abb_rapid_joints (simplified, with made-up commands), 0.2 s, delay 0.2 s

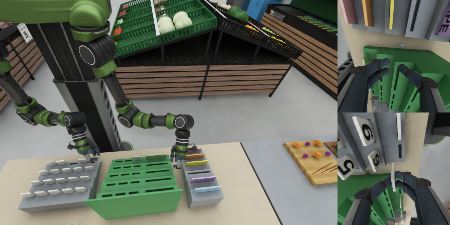R joints -64 -5 119 -34 -80 -116, 317 134 930, 8 26 -96, -100 0 -9, 2, tips 0 -10 145, 12 9 147, -12 9 147. L joints 58 11 107 41 -95 139, 396 551 966, 8 -17 -98, 100 3 8, 18, tips 0 18 146, 12 -17 146, -12 -17 146. Torso joints 671. Base. Camera 763 442 1730, -68 11 -72, 10 99 5
T_ROB_R: MoveAbsJ [-63.7,-5.5,119.3,-33.7,-80.1,-115.6], v10, fine, tool0;
T_ROB_R: g_MoveTo 1.6;
T_ROB_R: Set_thumb [0.0,-9.7,145.1];
T_ROB_R: Set_index [11.5,9.0,146.6];
T_ROB_R: Set_middle [-11.5,9.0,146.6];
T_ROB_L: MoveAbsJ [58.2,11.1,107.1,41.4,-95.1,139.3], v10, fine, tool0;
T_ROB_L: g_MoveTo 18.0;
T_ROB_L: Set_thumb [0.0,18.2,145.5];
T_ROB_L: Set_index [11.5,-17.1,146.3];
T_ROB_L: Set_middle [-11.5,-16.8,146.2];
Set_torso [670.6];
Set_base [0.0,0.0,0.0];

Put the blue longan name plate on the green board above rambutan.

T_ROB_R: MoveAbsJ [-68.7,8.2,103.8,-33.1,-82.6,-111.1], v400, fine, tool0;
T_ROB_R: g_MoveTo 0.0;
T_ROB_R: Set_thumb [0.0,-1.8,141.3];
T_ROB_R: Set_index [11.5,2.6,143.6];
T_ROB_R: Set_middle [-11.5,2.5,143.5];
T_ROB_L: MoveAbsJ [56.5,26.8,89.6,43.3,-89.8,139.4], v400, fine, tool0;
T_ROB_L: g_MoveTo 17.8;
T_ROB_L: Set_index [11.5,-17.3,146.2];
T_ROB_L: Set_middle [-11.5,-16.9,146.2];
